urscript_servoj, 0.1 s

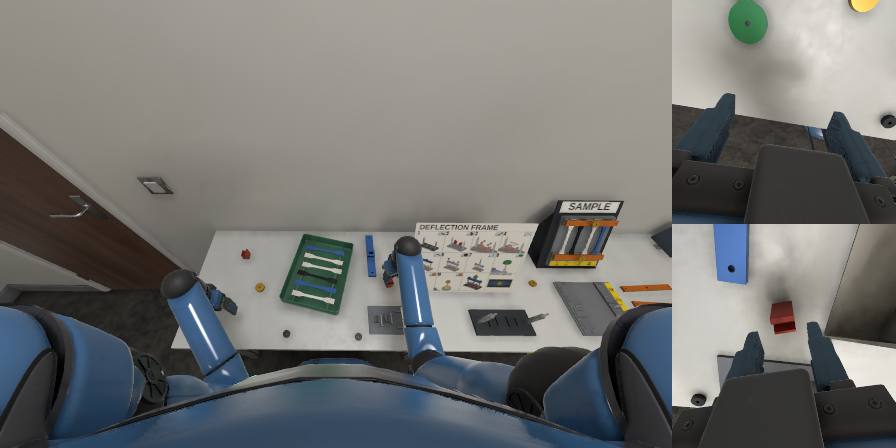R joints 0 2 98 0 -100 -18, 447 -215 78, 0 0 -100, 31 -95 0, 46. L joints 36 -10 120 0 -110 -36, 312 386 132, 0 0 -100, 0 -100 0, 94. Torso joints 830. Base. Head 0 54. Camera 104 0 897, 59 0 -81, 0 -100 0
servoj([0.0001, 0.0280, 1.7169, 0.0021, -1.7424, -0.3200]) # right
rq_move(130) # right
servoj([0.6333, -0.1663, 2.0893, -0.0007, -1.9227, -0.6341]) # left
rq_move(0) # left
set_torso([0.830])
set_base([0.000, 0.000, 0.0000])
set_head([0.0009, 0.9420])

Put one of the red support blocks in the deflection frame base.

servoj([-0.0003, 0.0279, 1.6533, 0.0020, -1.6795, -0.3081]) # right
set_base([0.000, 0.000, 0.0005])
